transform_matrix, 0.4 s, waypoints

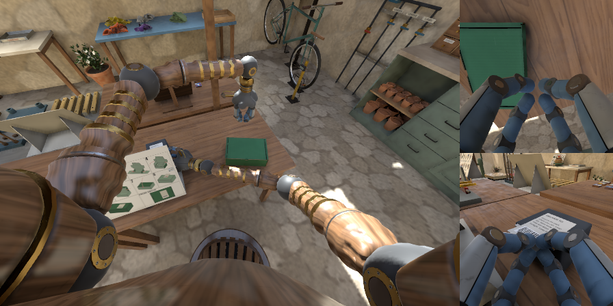R 558 437 878, 25 96 -12, 66 -26 -71, 8, tips 0 -15 176, 12 0 175, 0 13 175, -12 0 175. L 771 0 1016, 0 0 -100, 67 75 0, 15, tips 0 18 179, 17 0 179, 0 -17 179, -18 0 179. Base. Camera 110 9 1627, 56 6 -83, 10 -99 0
right matrix: 0.710 0.660 0.247 0.558 -0.095 -0.258 0.961 0.437 0.698 -0.706 -0.121 0.878; gripper: 0.008; thumb: 0.000 -0.015 0.176; index: 0.012 0.000 0.175; middle: 0.000 0.013 0.175; ring: -0.012 0.000 0.175
left matrix: -0.746 0.666 0.001 0.771 0.666 0.746 0.002 0.000 0.000 0.002 -1.000 1.016; gripper: 0.015; thumb: 0.000 0.018 0.179; index: 0.017 0.000 0.179; middle: 0.000 -0.017 0.179; ring: -0.018 0.000 0.179
base: 0.000 0.000 0.000

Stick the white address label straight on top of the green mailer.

right matrix: 0.709 0.660 0.247 0.557 -0.095 -0.258 0.961 0.437 0.698 -0.705 -0.121 0.878; gripper: 0.000; thumb: 0.000 -0.001 0.168; index: -0.009 0.001 0.161; middle: 0.000 -0.008 0.161; ring: 0.009 0.000 0.161
left matrix: -0.746 0.666 0.001 0.771 0.666 0.746 0.002 -0.001 0.000 0.003 -1.000 1.016; index: 0.018 0.000 0.179; middle: 0.000 -0.018 0.179
